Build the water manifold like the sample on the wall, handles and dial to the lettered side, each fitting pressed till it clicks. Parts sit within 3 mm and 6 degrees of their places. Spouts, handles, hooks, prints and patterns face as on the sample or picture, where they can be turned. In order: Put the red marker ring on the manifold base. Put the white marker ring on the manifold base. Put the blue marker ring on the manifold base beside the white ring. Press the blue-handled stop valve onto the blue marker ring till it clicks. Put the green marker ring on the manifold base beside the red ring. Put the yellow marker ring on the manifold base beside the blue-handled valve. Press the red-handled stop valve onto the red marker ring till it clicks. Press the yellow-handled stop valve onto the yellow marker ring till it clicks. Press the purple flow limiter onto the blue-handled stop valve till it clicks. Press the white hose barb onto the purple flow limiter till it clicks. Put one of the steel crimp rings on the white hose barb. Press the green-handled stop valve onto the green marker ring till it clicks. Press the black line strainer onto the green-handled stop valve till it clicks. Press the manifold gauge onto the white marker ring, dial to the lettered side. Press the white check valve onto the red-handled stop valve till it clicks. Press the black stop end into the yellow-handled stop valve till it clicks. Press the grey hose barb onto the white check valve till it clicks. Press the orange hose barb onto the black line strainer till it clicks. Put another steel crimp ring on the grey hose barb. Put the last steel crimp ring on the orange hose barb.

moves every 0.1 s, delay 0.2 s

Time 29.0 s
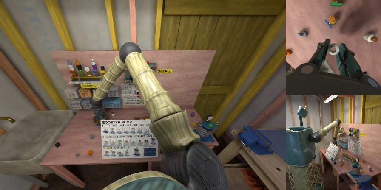C536 R407676398499600500565500576030e485529382 E451535

R564496510e548487506
R563497510e548489504
R563497510e550491503
R564498509e551492501
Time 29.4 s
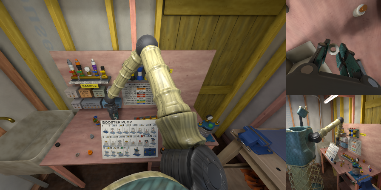C536 R431674402499600500565501576030e507521386 E451535

R564498509e550493499
R564499510e551495498
R563499510e552497496
R563500510e551498494
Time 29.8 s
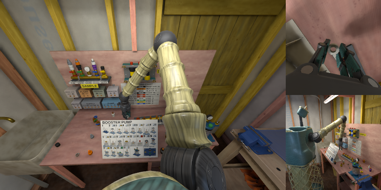C536 R463673407499600500565501576030e530518386 E451535

R564501510e550500492
R564502511e549501490
R560503509e544502489
R553504508
